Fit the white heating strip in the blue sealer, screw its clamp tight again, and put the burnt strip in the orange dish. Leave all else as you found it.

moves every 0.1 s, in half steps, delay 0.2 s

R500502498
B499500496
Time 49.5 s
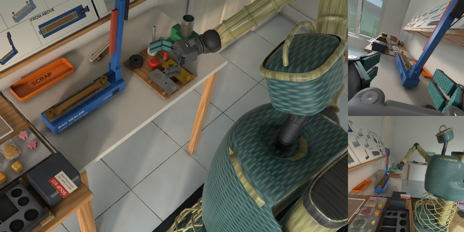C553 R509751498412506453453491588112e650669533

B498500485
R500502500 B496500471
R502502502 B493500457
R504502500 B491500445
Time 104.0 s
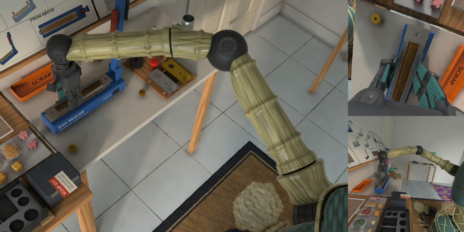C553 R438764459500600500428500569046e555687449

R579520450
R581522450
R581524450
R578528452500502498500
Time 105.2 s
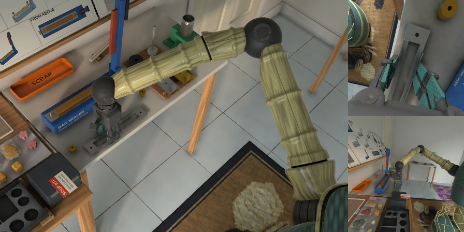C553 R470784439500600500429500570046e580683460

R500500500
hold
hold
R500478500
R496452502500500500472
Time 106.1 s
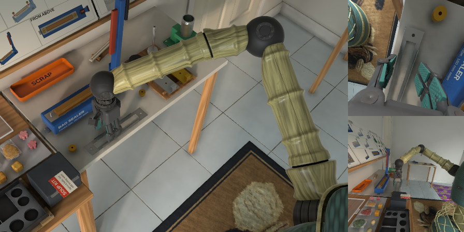C553 R467775441500600499429500570034e578680458

R420464548
R418466546502498500500
R420466546
R424470544
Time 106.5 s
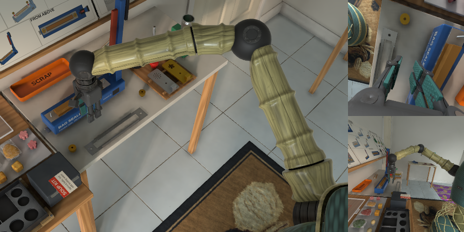C553 R452766450500600500428501570030e569681455

R443490534
R464508522
R483512512
R494506503
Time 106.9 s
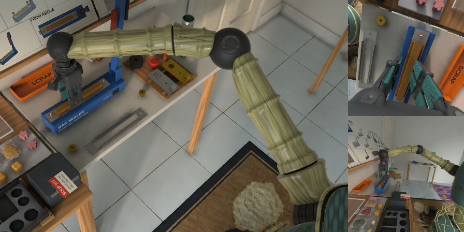C553 R437760459501600499428501569030e555686449

hold
hold
R504516504
R509532507
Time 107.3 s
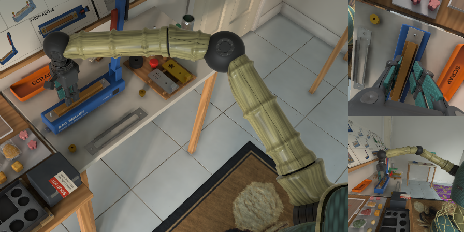C553 R435762460500600500428500569030e553687448

R507538505
R502532502
R500518498
hold
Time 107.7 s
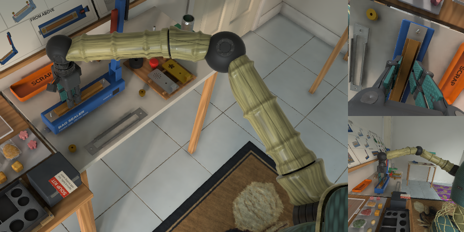C553 R436767462500600500428500569030e554690450

hold
R500502498500500500487
hold
hold
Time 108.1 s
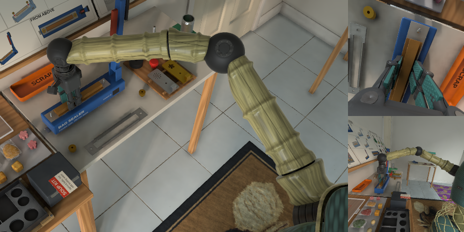C553 R436769461500600500428500569030e554690450

hold
hold
R500502500500500500495
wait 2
R500492500
R500482498
R500476498
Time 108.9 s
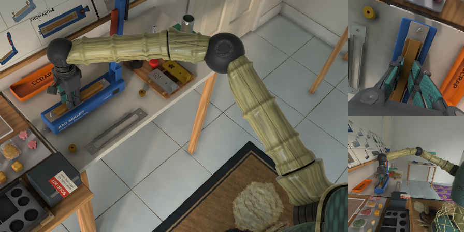C553 R436768462500600500428500569021e554690450

R500480498e505484493
R500488500e503486494
R502494496e502488496
R505500471
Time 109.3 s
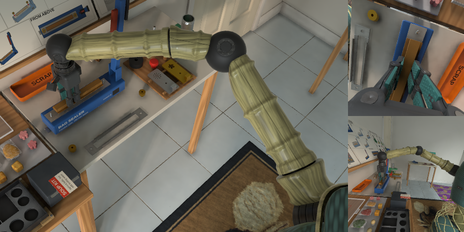C553 R436764461500600500428500569021e554688449

R508506443
R514512416
R517522404
R514548416
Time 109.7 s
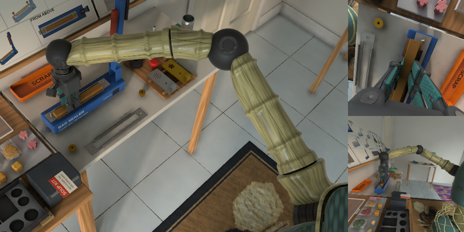C553 R438765451500600501428500569021e556684448

R510572437498502500500
R505578467
R501564490
R500544498
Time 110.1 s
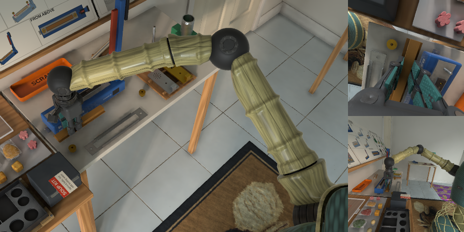C553 R440778437500600500429500570021e554686448

R500528500500500500510
R500514500500500500509
R500506500
hold
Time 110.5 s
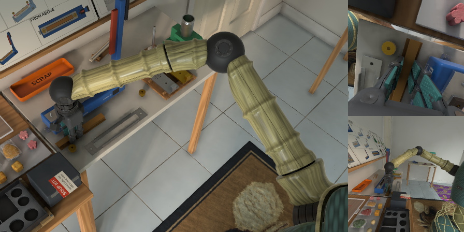C553 R440784437500600500429500570030e553689449

hold
hold
R500474500
R500446504500500500495
R499424526
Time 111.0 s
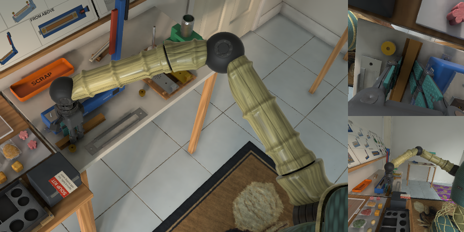C553 R440784437500600500429500570030e553689449

R497420551
R495426571
R496434581e510484497
R496444585
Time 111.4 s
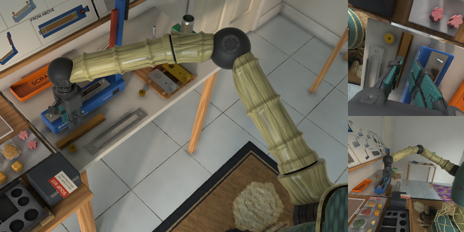C553 R440766447500600500428500570025e557684449

R496458583
R496498559
R497534528
R499534508
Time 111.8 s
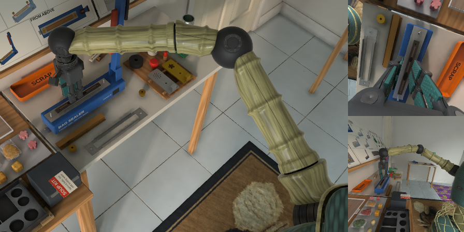C553 R439758463500600499429501570025e557685450

hold
hold
hold
R504518502502498500500
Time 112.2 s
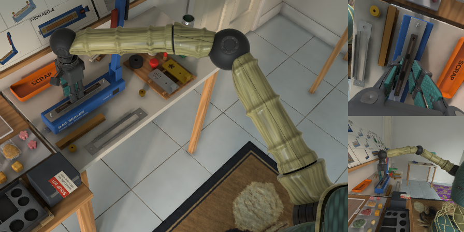C553 R439762464500600500428500570025e557687450

R509530505
R507536505
R500530502
R500518498
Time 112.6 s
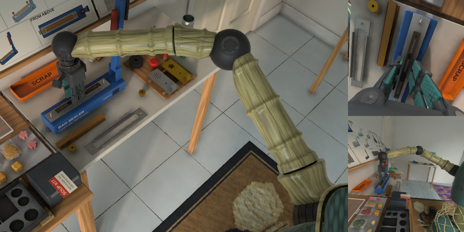C553 R440767465500600500428500569025e557688451

R500506498
hold
R500502498500500500486
hold
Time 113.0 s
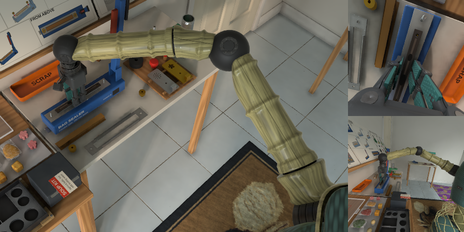C553 R440769465500600500428500569025e557689452

hold
R500500500
hold
R500502500500500500494
R500502498
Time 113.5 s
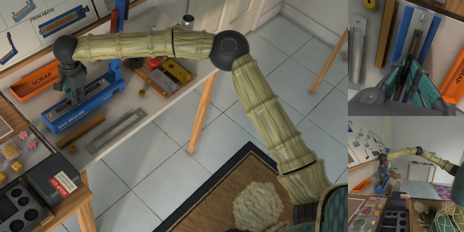C553 R440769465500600500428500569016e557689452

hold
hold
R500494500
R500488500
R500484498
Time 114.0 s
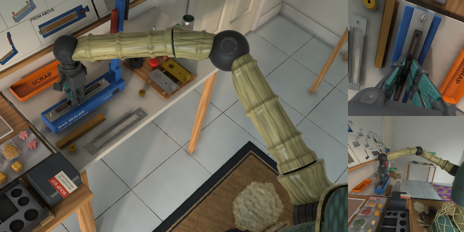C553 R440769465500600500428500569016e557689452

R500486498
R500492500
R500492498
R502472496507500507500
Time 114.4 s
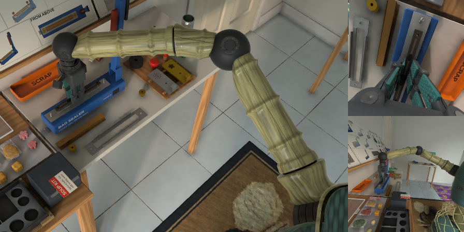C553 R440766465500600500428500569016e557688451

R503450492514500515500
R505440491520500520500
R499448494524500524500
R488468503527500525500
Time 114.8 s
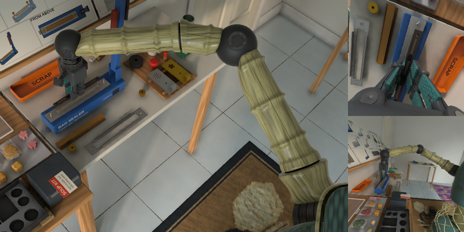C553 R440757464491599509429487569016e564681452

R481486510527500525500
R470504519527500525500
R459516528527500527500
R446528540525500528500
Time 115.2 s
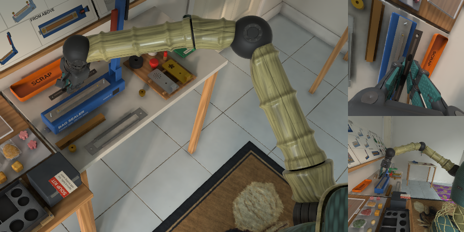C553 R436753466473592528434461564016e569674451

R435538551525500528500
R429548557522500524500
R426554560520500520500
R426556560516500517500
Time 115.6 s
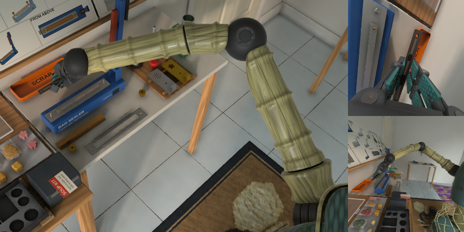C553 R425758475459581542442441556016e565675449

R431558557514500515500
R444552546509500511500
R461540532507500507500
R480522518
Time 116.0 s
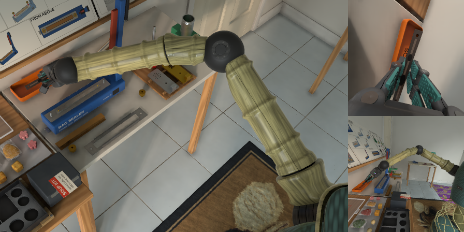C553 R410770487450571550449430550016e552686447

hold
hold
hold
R491514509
R482526518
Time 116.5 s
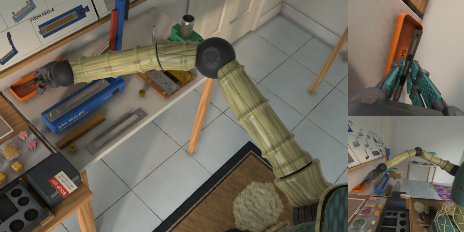C553 R407774491449569551451428548016e547692446

R480530518
R483524516
R487518513
R489516511500500500510
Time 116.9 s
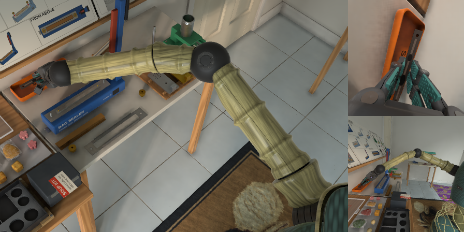C553 R403779494449569551451428549016e543698445

R493512507500500500506
hold
hold
hold
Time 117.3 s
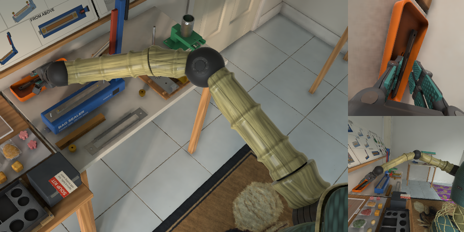C553 R401781496449569551451428549022e541701445

hold
R513484487
R526464475500502502503
R530448483503508508500
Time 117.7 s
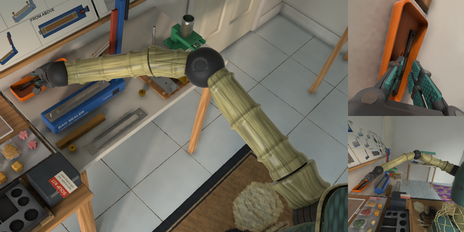C553 R401781496449569551451428548022e542699445

R526450499504516516500
R521460512504522522500e518456494
R520466520504526524500
R518470522503528526500
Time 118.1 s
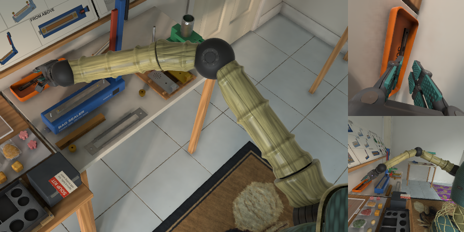C553 R407771494448564557461423551025e548689445

R519476524503528526500
R521484526502528524500
R521488524502530524500
R522492522502530524500
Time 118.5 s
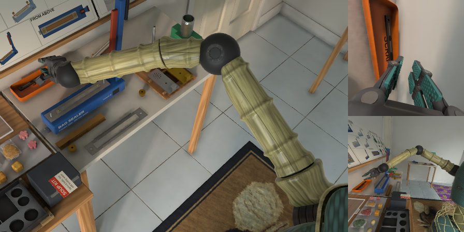C553 R411764499450553568487417554025e550687445

R522494524502528524500
R523494526500530524500
R523496526500530524500
R522498524502528524500
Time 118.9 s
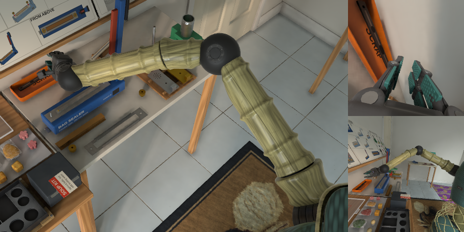C553 R416763503456545578510416554025e549688446

R524500524502528524500
R527500525500530524500
R524500524500530524500
R524500524500530522500
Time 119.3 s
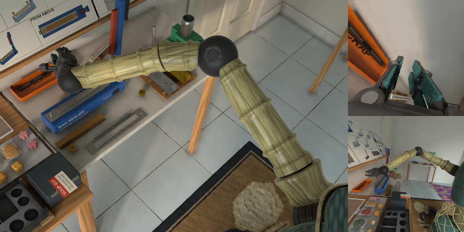C553 R422762510468537587539421547025e548692447

R526502521500530522500
R526502521502530524500
R524502522502528524500
R524504520500528524500
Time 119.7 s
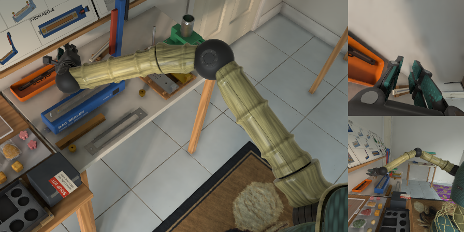C553 R427762515482532593561430536025e546696446

R526504519500530524500
R526504519502530524500
R524506520502528524500
R526508521500528524500
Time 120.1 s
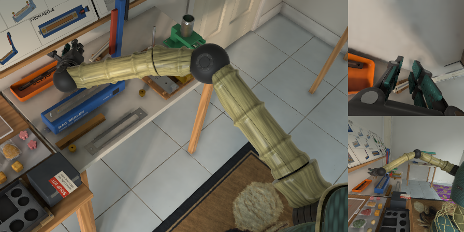C553 R433762520497530595579443520025e543700446

R526506521500530524500
R524508520500530524500
R522510516500528522500
R524508518500528522500
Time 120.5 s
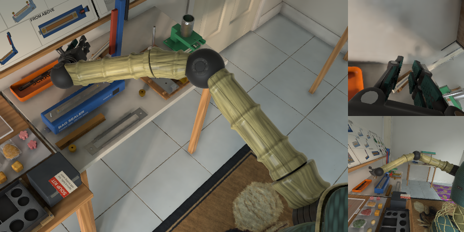C553 R438764524513530594591458501025e541706446

R524510518500528524500
R522510518500530524500
R522512518500530524500
R520514518498528524500
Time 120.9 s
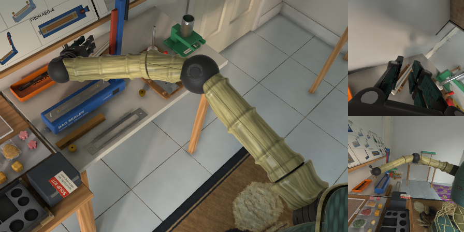C553 R443765528525533591595472484025e539710445

R520516520496528524500
R520516522496528524500
R518518522496526522500
R514524517496520517500
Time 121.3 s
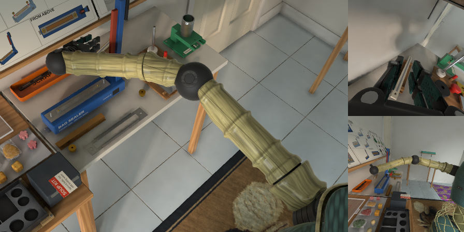C553 R448768533539542582592491461025e534719443

R509528511497514510500
R503520506501506506500
hold
R502500498500500500500
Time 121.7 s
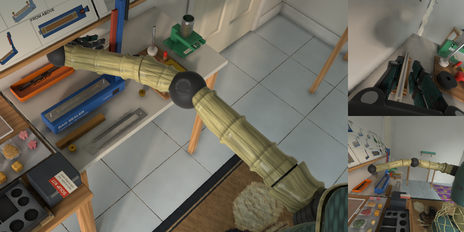C553 R450773536544548575586499449025e531725441

hold
hold
R502510500
R504520498
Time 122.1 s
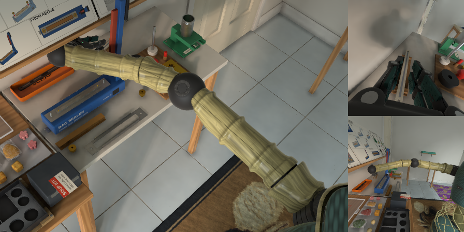C553 R450774536544548575586500449025e532725442

R504526496
R502524498
R500514498
hold
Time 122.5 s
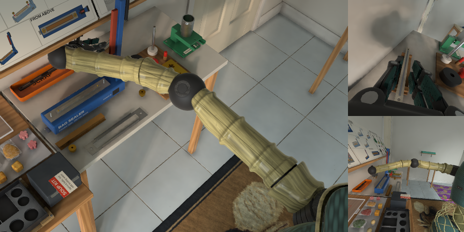C553 R451777536544548575586500449025e532726442

hold
R500500500500500500485
hold
hold
hold
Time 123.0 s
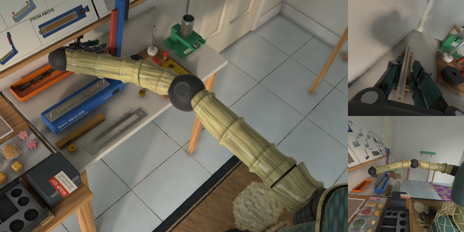C553 R451779536544548575586500449025e532727442

hold
hold
hold
hold
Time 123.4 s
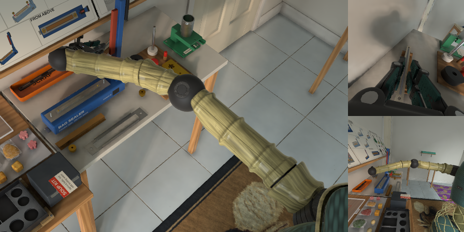C553 R451779536544548575586500449015e532727442

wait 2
R500494498
R500488498
R500484500
R500486500
R500490498
R499492494
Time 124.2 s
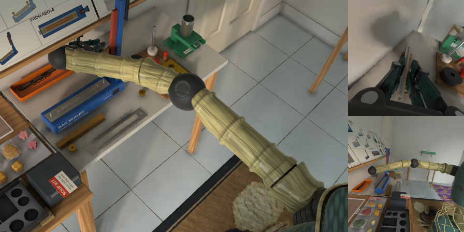C553 R451777536544548575586500449015e532726442

R491488475500496500500
R483480449500490500500
R477470426500484500500
R473464410498480500500
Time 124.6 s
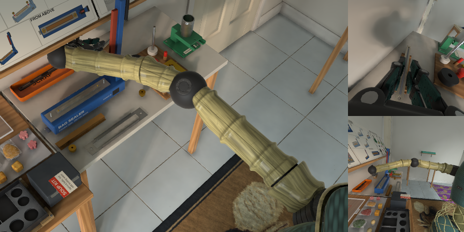C553 R450774532543548576587500451015e535720444

R474464402498478500500
R476464398500476500500
R484468397504472500500
R489472395506470499500
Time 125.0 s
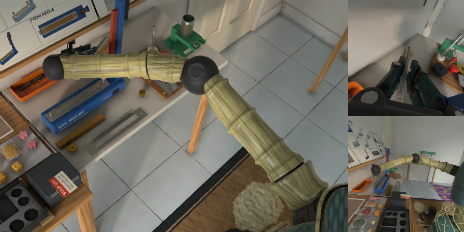C553 R444766513530548582594500466015e542706447

R500476396506470497500
R510478395504472498500
R524482395504476500500
R536484400502480500500
